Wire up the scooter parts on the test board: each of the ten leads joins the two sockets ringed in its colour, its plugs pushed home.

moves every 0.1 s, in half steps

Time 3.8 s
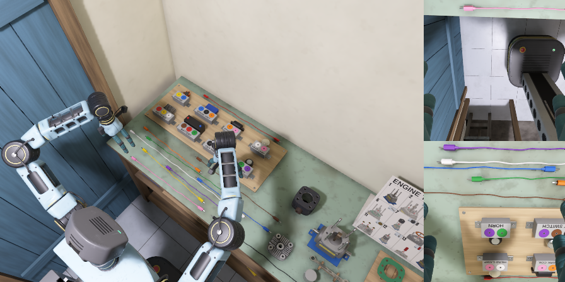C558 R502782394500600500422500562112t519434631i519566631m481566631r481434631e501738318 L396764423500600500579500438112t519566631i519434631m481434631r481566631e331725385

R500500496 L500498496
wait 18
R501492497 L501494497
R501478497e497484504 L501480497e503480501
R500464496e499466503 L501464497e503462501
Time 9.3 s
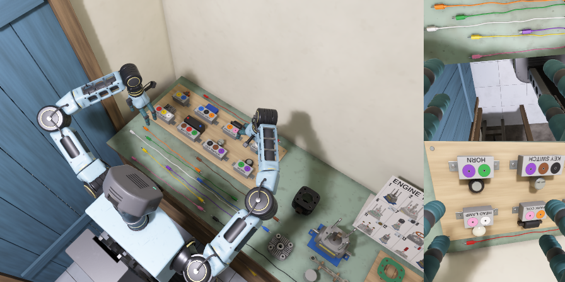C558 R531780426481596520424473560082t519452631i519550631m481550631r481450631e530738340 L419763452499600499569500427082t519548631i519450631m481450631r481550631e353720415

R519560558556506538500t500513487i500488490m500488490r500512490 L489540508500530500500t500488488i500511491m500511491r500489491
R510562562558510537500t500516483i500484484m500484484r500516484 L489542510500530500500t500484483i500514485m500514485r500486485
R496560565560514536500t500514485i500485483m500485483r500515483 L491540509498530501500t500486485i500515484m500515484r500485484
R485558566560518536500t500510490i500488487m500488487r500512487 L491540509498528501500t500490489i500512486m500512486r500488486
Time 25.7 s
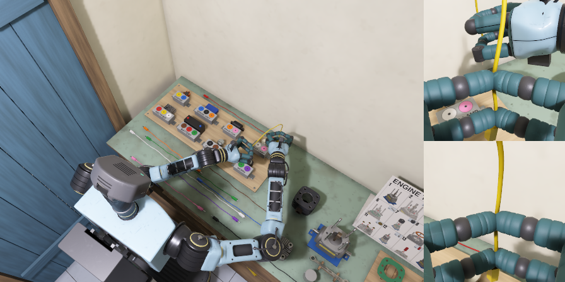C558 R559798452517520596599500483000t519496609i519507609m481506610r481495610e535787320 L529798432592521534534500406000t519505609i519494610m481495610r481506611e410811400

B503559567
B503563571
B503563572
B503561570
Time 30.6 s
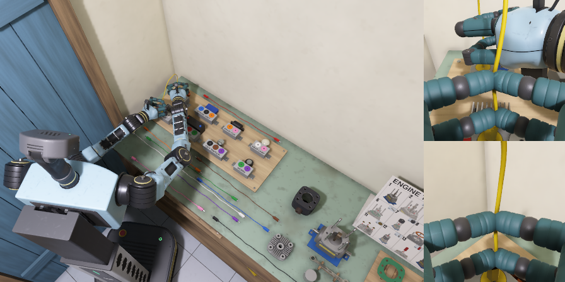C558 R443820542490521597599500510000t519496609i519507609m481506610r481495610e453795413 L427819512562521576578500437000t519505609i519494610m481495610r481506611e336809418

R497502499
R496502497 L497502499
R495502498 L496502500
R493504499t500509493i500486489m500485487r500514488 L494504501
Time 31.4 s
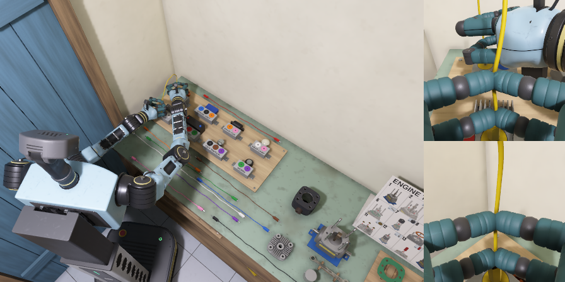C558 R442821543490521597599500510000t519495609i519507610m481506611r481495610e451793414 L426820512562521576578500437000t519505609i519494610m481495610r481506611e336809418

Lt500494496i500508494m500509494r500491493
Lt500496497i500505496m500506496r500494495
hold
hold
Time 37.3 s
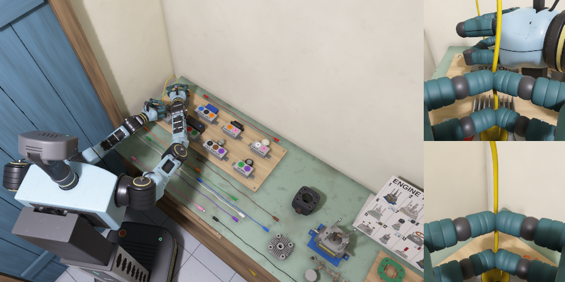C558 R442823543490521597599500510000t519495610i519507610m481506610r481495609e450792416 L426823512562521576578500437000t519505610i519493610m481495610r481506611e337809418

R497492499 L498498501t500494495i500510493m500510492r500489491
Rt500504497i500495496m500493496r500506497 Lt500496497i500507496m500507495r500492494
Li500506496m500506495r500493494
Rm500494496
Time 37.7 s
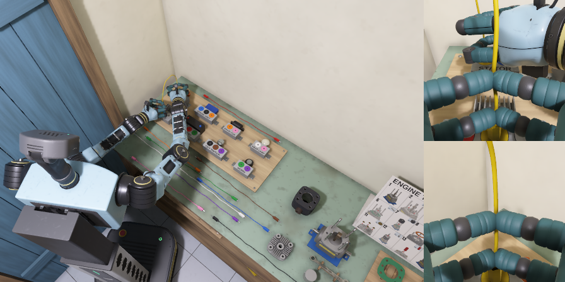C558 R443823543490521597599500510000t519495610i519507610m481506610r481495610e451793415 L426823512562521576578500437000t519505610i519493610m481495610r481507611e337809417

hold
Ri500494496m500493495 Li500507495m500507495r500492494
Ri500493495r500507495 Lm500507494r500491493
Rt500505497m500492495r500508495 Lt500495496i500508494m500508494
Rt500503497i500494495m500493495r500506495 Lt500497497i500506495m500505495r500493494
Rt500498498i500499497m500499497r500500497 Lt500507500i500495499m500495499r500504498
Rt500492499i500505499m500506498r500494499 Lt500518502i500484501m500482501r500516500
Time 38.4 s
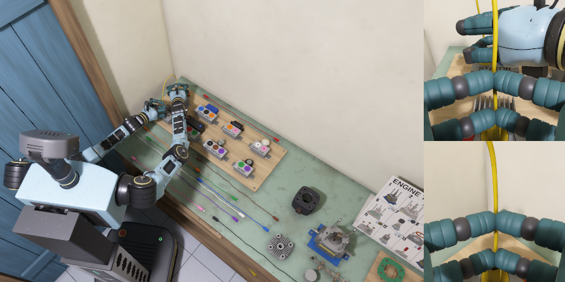C558 R443823543490521597599500510000t519495609i519507609m481506610r481494609e451793415 L426823512562521576578500437000t519506609i519493609m481494610r481507611e337809417

Rt500491500i500507500m500508499r500491500 Lt500520502i500480502m500478502r500521501
Rm500509500r500491501 Lt500516502r500519502
Rm500505501r500495501 Lr500510501
Rr500498500 Lr500504500
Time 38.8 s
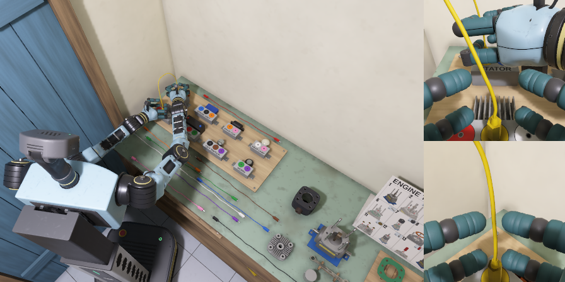C558 R443823544490521597599500510010t519487609i519513609m481514609r481486609e451793415 L426823512562521576578500437034t519525612i519475611m481475612r481525612e337809417

hold
Le493494513
L499498498e482488525
Le472482537
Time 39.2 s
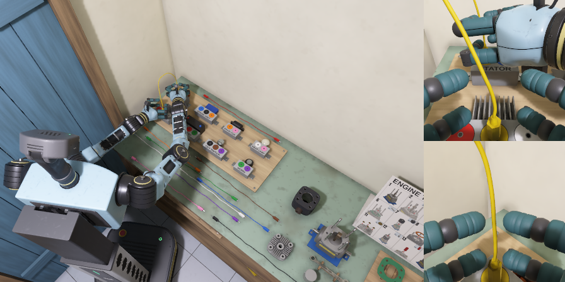C558 R443823543490521597599500510012t519486609i519514609m481515609r481485609e451793415 L426823512562521576578500437038t519527612i519473611m481473612r481527612e335809419

Le470476545
Le469472548
R494490485 L490490489e459474546
R498474465 L478474475e444484536
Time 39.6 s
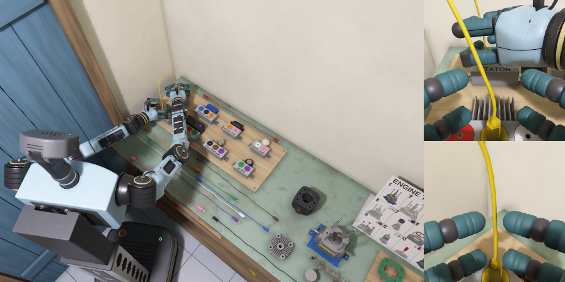C558 R442823543490521597599500510012t519486609i519514609m481515609r481485609e451794414 L426822512561521576578500437038t519527612i519473611m481473612r481527612e330805426

R503456446497500499500 L469458462496490497500e447500514
R509442435494502497500 L463448456489476492500
R513438430488504495500 L462444454482460487500
R506440434483504493500 L457446461476446483500
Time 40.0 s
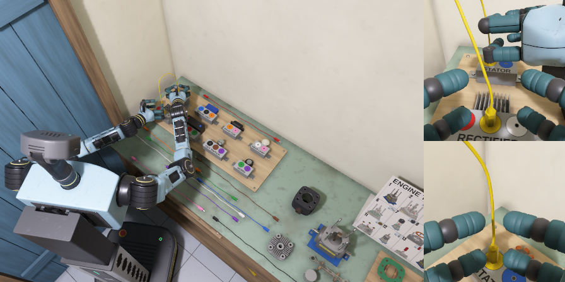C558 R444815533491525596600499510012t519486609i519514609m481515609r481485609e456803404 L421815505553523582584494447038t519527612i519473611m481473612r481527612e323807426

R510442429480502492500 L463450459472438481500e557516461
R517442421478500493500 L470452455470436482500
R521438410474496493500 L470456448468436483500
R519432395469490493500e581464460 L469460442468438485500e575484479
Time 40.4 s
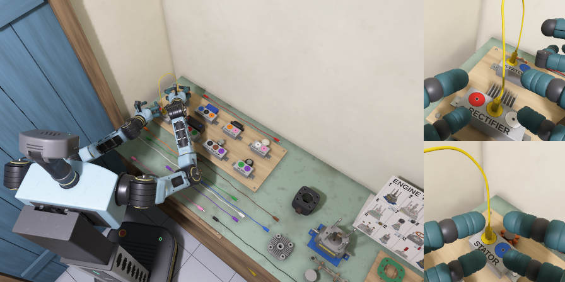C558 R446806523493535593600496509012t519486609i519514609m481515609r481485609e464804396 L415808500529531590595480476038t519527612i519473611m481473612r481527612e333809420

R520424383465482494500 L467464434468444490500e558474499
R521418372461472494500 L470468430471458497500e540470513
R522414369460460492500 L475476427479474507500e524480508
R520410370459448490500 L481486429485492515500e509494500
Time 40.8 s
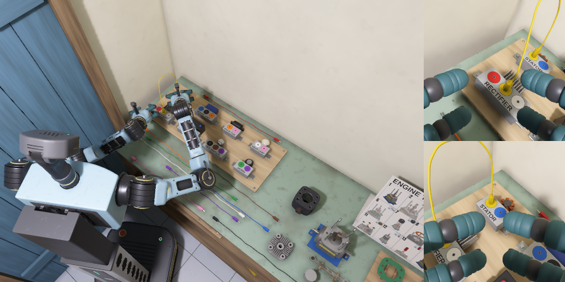C558 R451792500484555582597495523012t519486609i519514609m481515609r481485609e480794388 L410802488503547588596474510038t519527612i519473611m481473612r481527612e340806420

R515414382461444491500 L484494436491506521500e500508491
R510422398466446491500 L487504446496514522500e493516486
R506438420471454492500 L489510458498516522500
R503458442477462494500 L491516471500512518500
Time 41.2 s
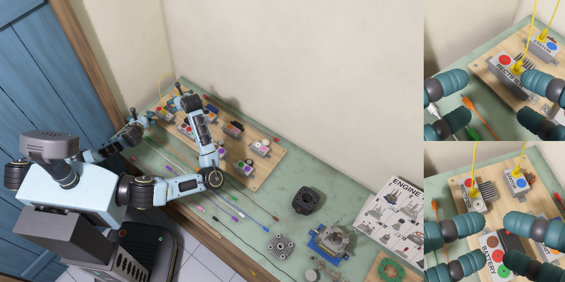C558 R453780481466571562586496551012t519486609i519514609m481515609r481485609e487783386 L408802478502550586599486505038t519527612i519473611m481473612r481527612e338808418

R503476462482474496500 L494518480499506512500
R501492477488484499500 L495522487
R500500487 L495518491
hold
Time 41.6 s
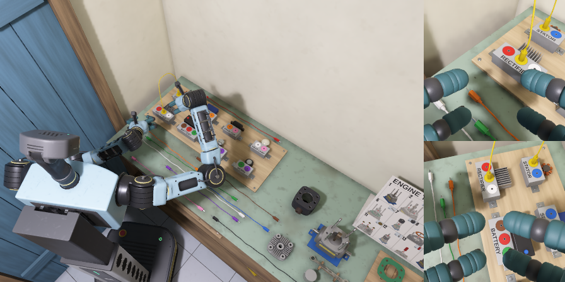C558 R454777476461576551579500561012t519486609i519514609m481515609r481485609e488780387 L407806475502551586600492503038t519527612i519473611m481473612r481527612e337809417

hold
R497500499
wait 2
L499498498
hold
Le500492509
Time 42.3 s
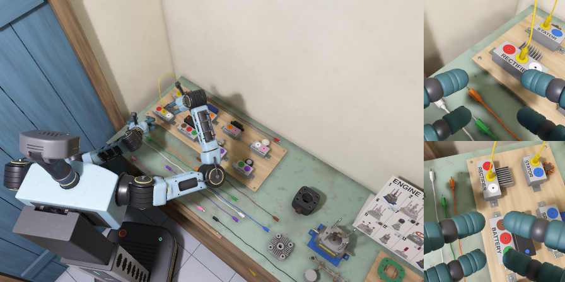C558 R454778476460576551579500561012t519486609i519514609m481515609r481485609e488780387 L407806475502551586600492503038t519527612i519473611m481473612r481527612e337810417

Le494484523
Le489478535
hold
hold
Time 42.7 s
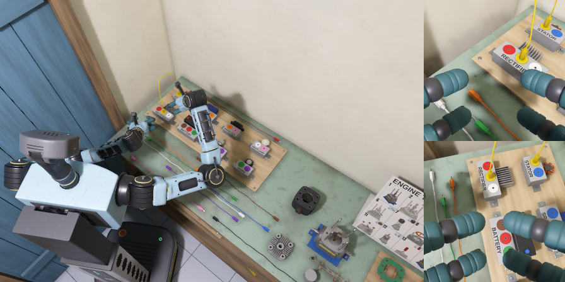C558 R454778476460576551579500561012t519486609i519514609m481515609r481485609e488780387 L407806475502551586600492503038t519527612i519473611m481473612r481527612e335807421

hold
hold
B500500499
B501498494
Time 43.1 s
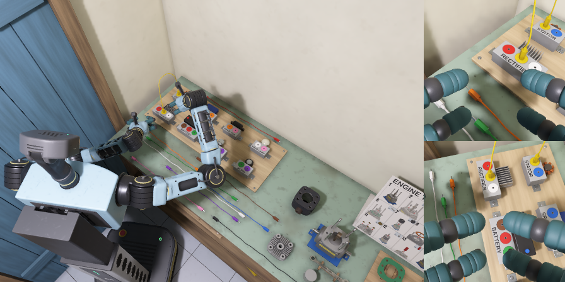C558 R454778476460576551579500561012t519486609i519514609m481515609r481485609e488780387 L407806475502551586600492503038t519527612i519473611m481473612r481527612e335807422

B502494485
B502491475
R503500496500500500500 B503488466
B504484457
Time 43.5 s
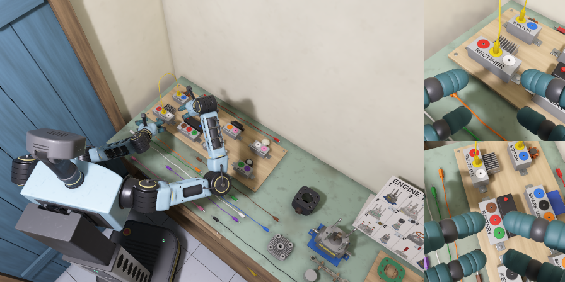C558 R469778468465576554584500554012t519486609i519514609m481515609r481485609e494780379 L422806472509551586599491494038t519527612i519473611m481473612r481527612e344807424

B505481449
B505479442
B506477436
B506474430
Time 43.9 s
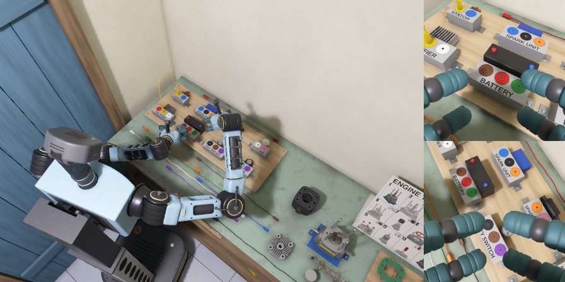C558 R494778452474576559591500541012t519486609i519514609m481515609r481485609e506780357 L448806462522551583597492479038t519527612i519473611m481473612r481527612e366807427

B506473426
B506472423
B507471420
B507470419
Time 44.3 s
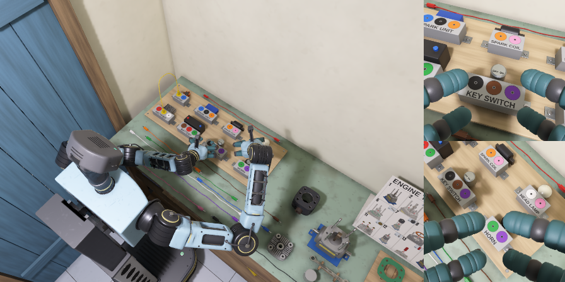C558 R530778415490576564599500515012t519486609i519514609m481515609r481485609e515780325 L488806437543551574588492454038t519527612i519473611m481473612r481527612e396807426

B506470419
B506471421
B506472423
B506473427
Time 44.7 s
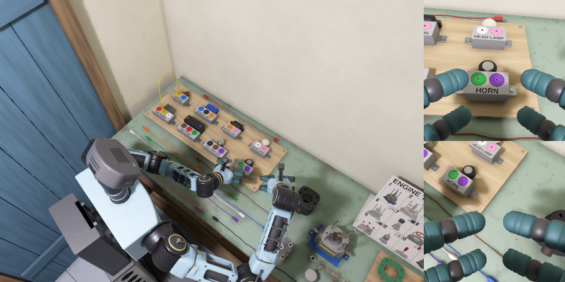C558 R553778375505576564600500492012t519486609i519514609m481515609r481485609e517780290 L518806406560551562575492435038t519527612i519473611m481473612r481527612e425807417

B506475431
B506478437
B505480444
L496498502500500500500 B504482451
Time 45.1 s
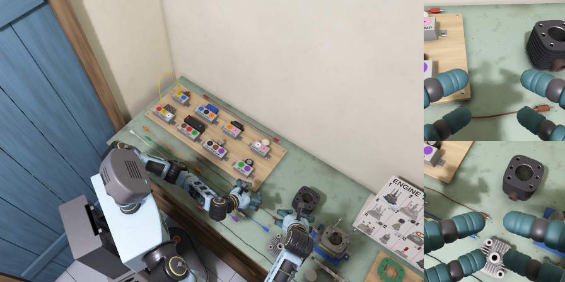C558 R563778341517576562596500473012t519486609i519514609m481515609r481485609e513780263 L535806378570551550562492422038t519527612i519473611m481473612r481527612e447807406

L496498502 B504485459
B503488467
B502492477
B502495487
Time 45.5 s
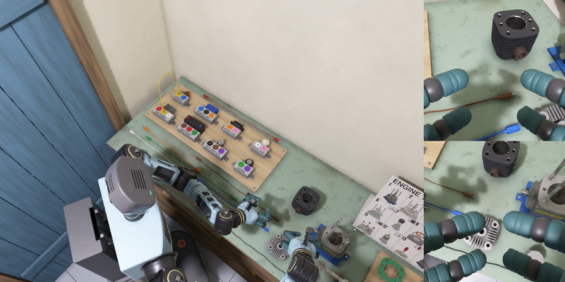C558 R566778324523576561594500465012t519486609i519514609m481515609r481485609e508780249 L541806363574551544555492417038t519527612i519473611m481473612r481527612e457807397

hold
R497498504
hold
hold
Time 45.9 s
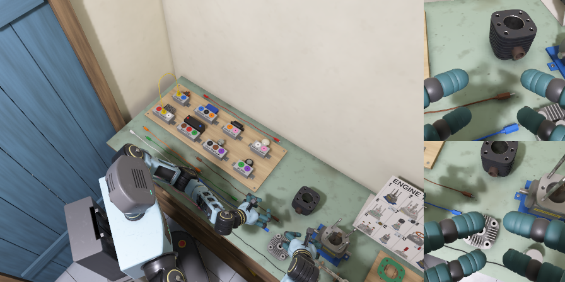C558 R566778324523576560594500465012t519486609i519514609m481515609r481485609e508780248 L541806363574551543554492416038t519527612i519473611m481473612r481527612e458807397

hold
hold
hold
hold
L489496526500498500500e484516504
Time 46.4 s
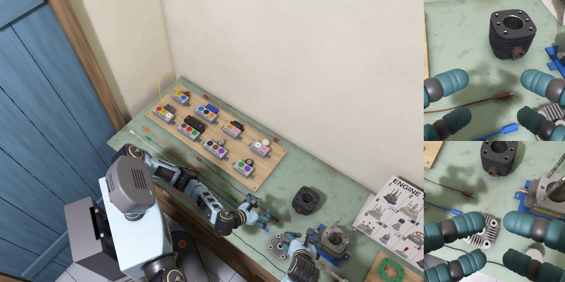C558 R567778324523576560594500465012t519486609i519514609m481515609r481485609e508780248 L542806363574551543554492416038t519527612i519473611m481473612r481527612e458807397

L479494554498496501500e465532507
L469492588499494503500e444546509
L463490610497492504500e431550507
L457492633498488505500e430544517
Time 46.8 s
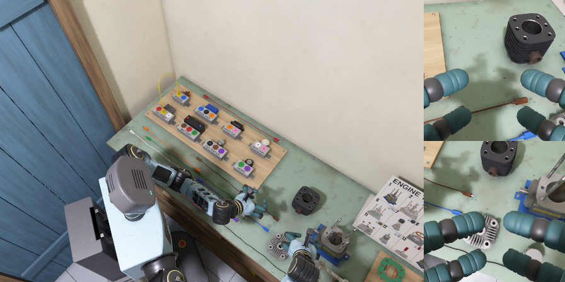C558 R567778323523576560594500465012t519486609i519514609m481515609r481485609e508780248 L538805375573553544556491418038t519527612i519473611m481473612r481527612e450813398

L451494648498486505500e436534538
L448496656499484507500e447522557
L448498658499482507500e451514566
L448500658499480507500e453508565
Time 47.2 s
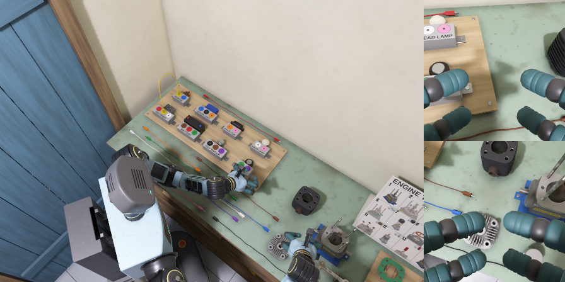C558 R566778324523576560594500465012t519486609i519514609m481515609r481485609e508780248 L529805401567556549563493423038t519527612i519473611m481473612r481527612e440818406

L447502657497480508500e452504564
L447504657497480508500e453500561
L447506657496480509500e453498556
L447508657496480509500e454494554
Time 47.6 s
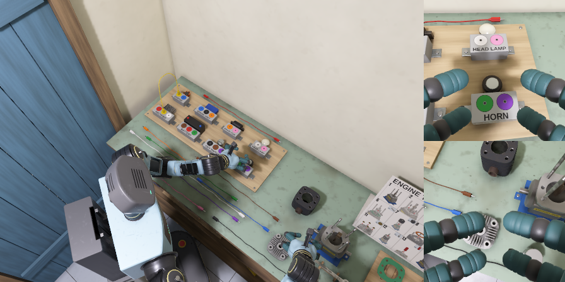C558 R566778324523576560594500465012t519486609i519514609m481515609r481485609e508780248 L522806424559560554570494429038t519527612i519473611m481473612r481527612e431819417

L447510657496478509500e456492550
L447512657497478508500e460490548
L447516657498478510500e462488545
L447518657497480511500e466486543
